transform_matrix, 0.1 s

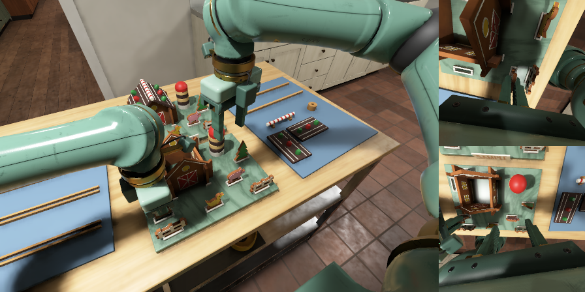R 447 -215 179, 1 1 -100, 26 -96 -1, 55. L 406 -28 66, 1 0 -100, -100 0 -1, 6. Base. Head -28 46. Camera 168 -39 460, 61 -33 -72, -48 -88 0
right matrix: 0.964 0.265 0.005 0.447 0.265 -0.964 0.007 -0.215 0.007 -0.005 -1.000 0.179; gripper: 0.055
left matrix: -0.003 -1.000 0.007 0.406 -1.000 0.003 0.004 -0.028 -0.004 -0.007 -1.000 0.066; gripper: 0.006
base: 0.000 0.000 0.000
head: -0.497 0.799

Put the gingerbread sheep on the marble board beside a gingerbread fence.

right matrix: 0.964 0.265 0.005 0.447 0.265 -0.964 0.006 -0.214 0.007 -0.005 -1.000 0.179
left matrix: -0.003 -1.000 0.007 0.404 -1.000 0.003 0.004 -0.027 -0.004 -0.007 -1.000 0.063
